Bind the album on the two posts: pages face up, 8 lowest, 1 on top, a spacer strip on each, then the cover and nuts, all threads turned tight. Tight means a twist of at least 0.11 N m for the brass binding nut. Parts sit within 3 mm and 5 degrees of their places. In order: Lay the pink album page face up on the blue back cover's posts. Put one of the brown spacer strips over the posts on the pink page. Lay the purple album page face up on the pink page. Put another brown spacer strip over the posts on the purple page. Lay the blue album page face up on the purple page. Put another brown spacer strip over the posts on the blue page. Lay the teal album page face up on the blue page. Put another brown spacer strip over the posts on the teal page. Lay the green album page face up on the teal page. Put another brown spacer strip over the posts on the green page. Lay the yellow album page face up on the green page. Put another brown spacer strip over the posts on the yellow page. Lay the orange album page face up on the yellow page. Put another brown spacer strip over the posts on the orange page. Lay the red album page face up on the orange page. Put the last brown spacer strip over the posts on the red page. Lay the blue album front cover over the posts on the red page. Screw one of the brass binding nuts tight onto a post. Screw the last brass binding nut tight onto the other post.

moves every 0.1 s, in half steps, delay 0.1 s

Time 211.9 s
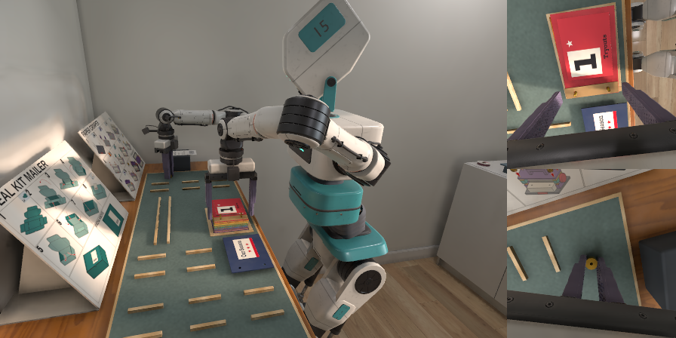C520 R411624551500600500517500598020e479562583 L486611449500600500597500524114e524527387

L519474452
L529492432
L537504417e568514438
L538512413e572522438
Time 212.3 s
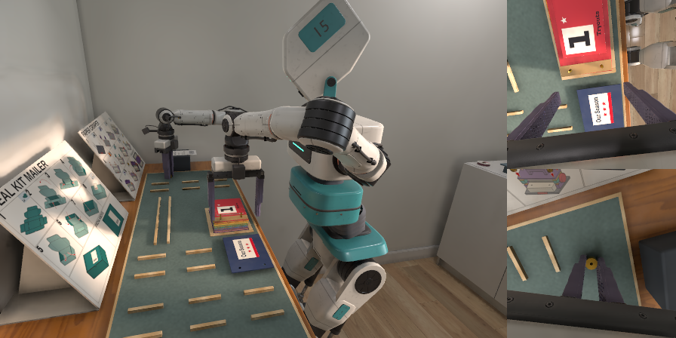C520 R411624551500600500517500598020e479562583 L491607438500600500597500524120e533527379

L534524420e565532445
L529536432e553534458
L519530456
L509518479
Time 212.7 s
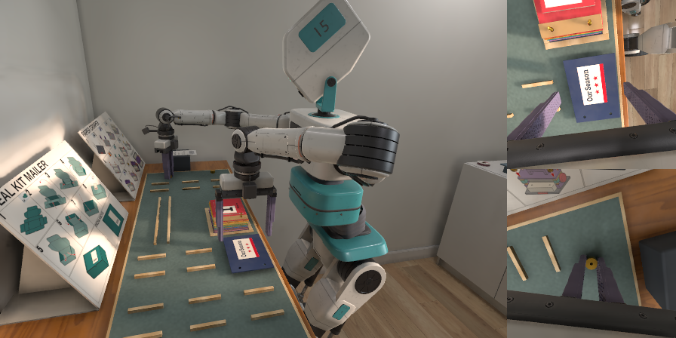C520 R411624551500600500517500598020e479562583 L498613421500600500597500524120e548533367

L503510492
hold
L500500500500500500500
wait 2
L500506500
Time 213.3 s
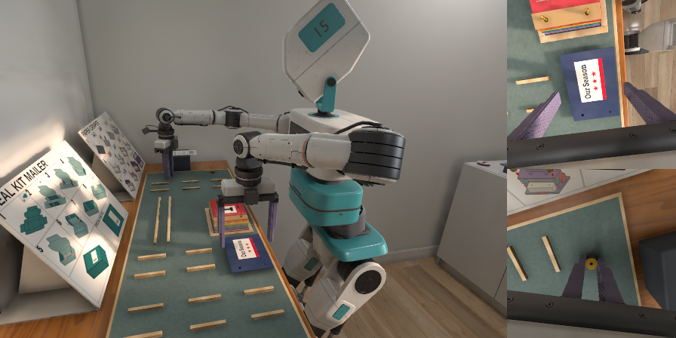C520 R411624551500600500517500598020e479562583 L499615420500600500597500524120e550535365

L500512500
L502522500
L502528500
L502526500
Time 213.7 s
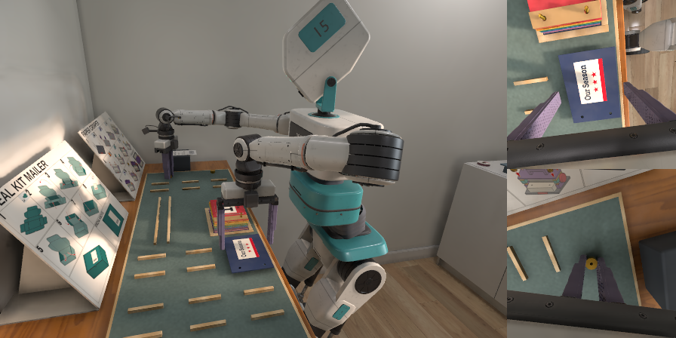C520 R411624551500600500517500598020e479562583 L499617420500600500597500524120e549536365

L502520500
L500514500
L500508500
L500504500
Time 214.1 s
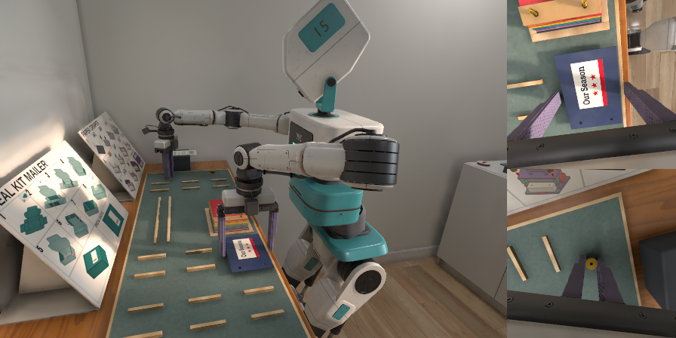C520 R411624551500600500517500598020e479562583 L500622420500600500597500524120e548538365

hold
hold
L500500500500500500483
hold
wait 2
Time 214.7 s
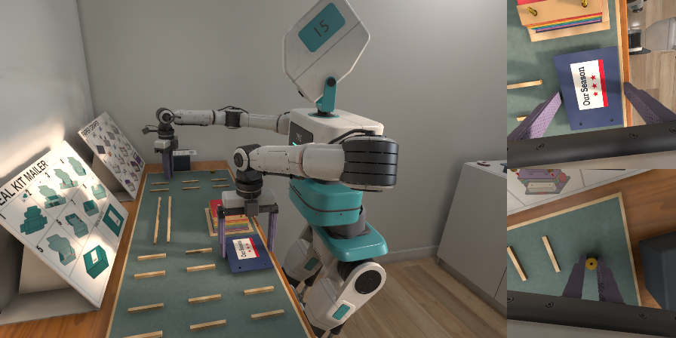C520 R411624551500600500517500598020e479562583 L500623420500600500597500524120e548538365

hold
hold
L500500500500500500494
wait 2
L500490500
L500476502
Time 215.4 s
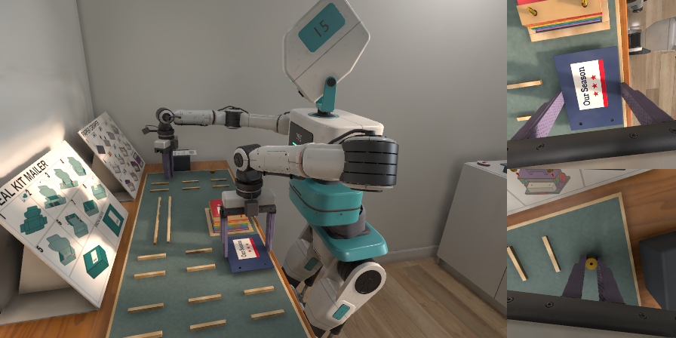C520 R411624551500600500517500598020e479562583 L500622420500600500597500524108e548538365

L494454513
L487438530
L478440561e457452540
L469454586e434448561
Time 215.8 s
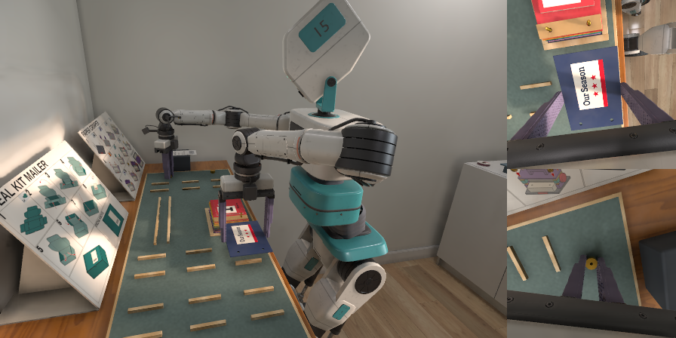C520 R411623551500600500517500598020e479562583 L498612425500600500597500525108e547534367

L462474605e420458575
L458492613e416470584
L458500615
L458504613
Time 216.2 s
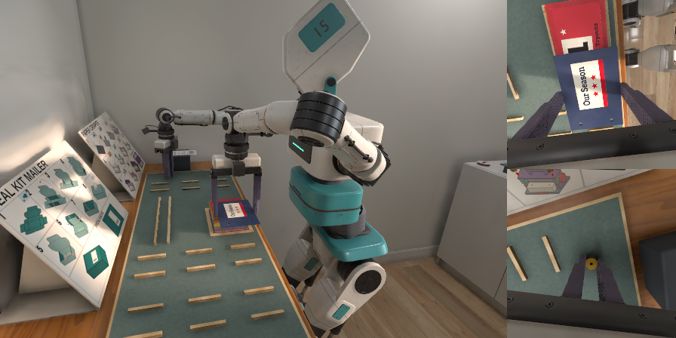C520 R411624551500600500517500598020e479562583 L489607448501600499597500524108e530524383

L462506603
L469504586
L479504556
L490502527
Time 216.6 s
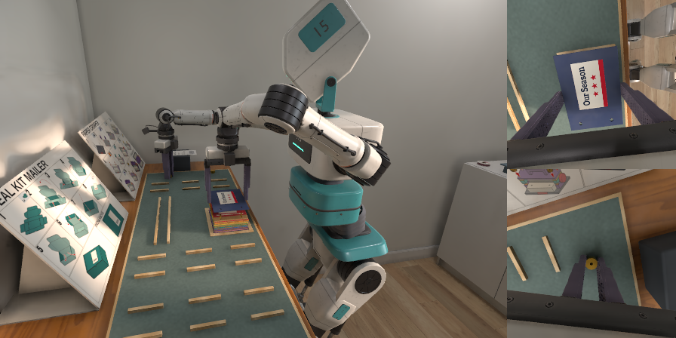C520 R411624551500600500517500598020e479562583 L482608469501600499597500524108e516523403

L495500509
hold
hold
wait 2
L504502488
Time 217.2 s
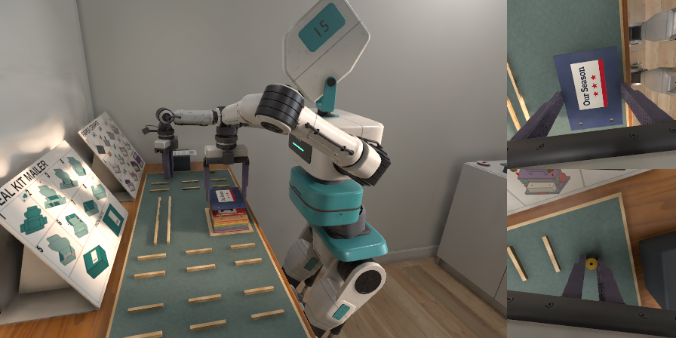C520 R411624551500600500517500598020e479562583 L481608471500600500597500524108e514523406

L505502481
L506504477
L505508479500502500500
L504508486
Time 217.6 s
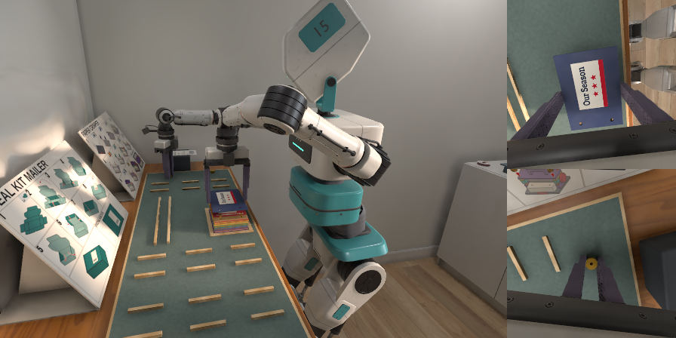C520 R411624551500600500517500598020e479562583 L482609468500600500597500524108e516524403

L503508492
L501508496
L501506496
L500506498
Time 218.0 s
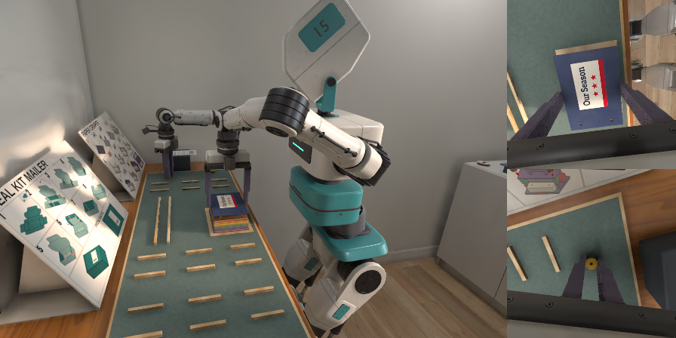C520 R411624551500600500517500598020e479562583 L483610465500600500597500524108e516524401

L500506500
hold
hold
hold
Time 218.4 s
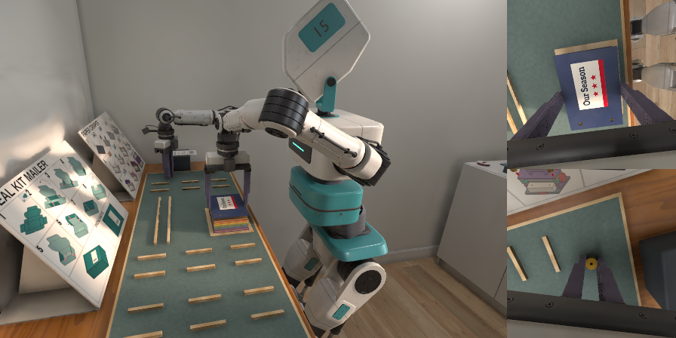C520 R411624551500600500517500598020e479562583 L483611465500600500597500524108e516525401

L500506500
L500510500
L500512500
L500510500
hold
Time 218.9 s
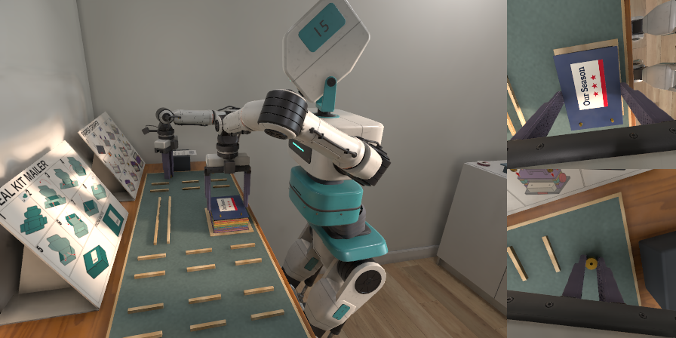C520 R411624551500600500517500598020e479562583 L483613465500600500597500524108e515526401

hold
L500502502
hold
hold
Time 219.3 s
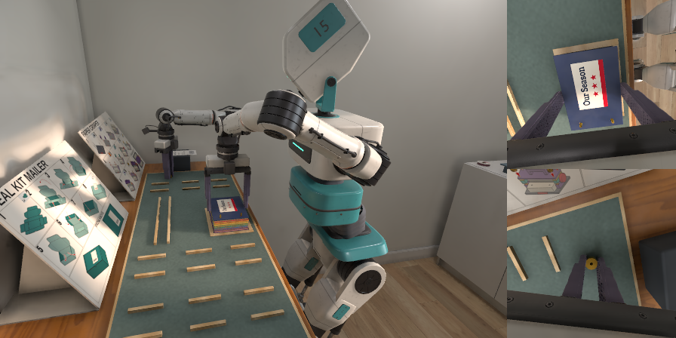C520 R411624551500600500517500598020e479562583 L483614465500600500597500523108e515526401

L500502500502500500510
hold
hold
hold
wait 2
